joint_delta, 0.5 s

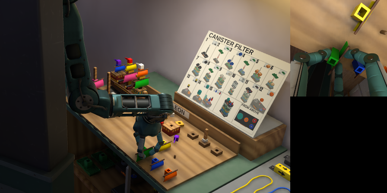R joints 52 2 83 37 -100 69, 304 -179 843, 1 0 -100, -49 -87 0, 30, tips 0 -27 153, 18 10 151, -19 11 151. Torso joints 835. Base. Camera -794 -590 1705, 82 32 -48, 39 -92 6

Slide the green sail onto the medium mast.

R434487625526444619483t500510496i492495496m508495497 B500500500
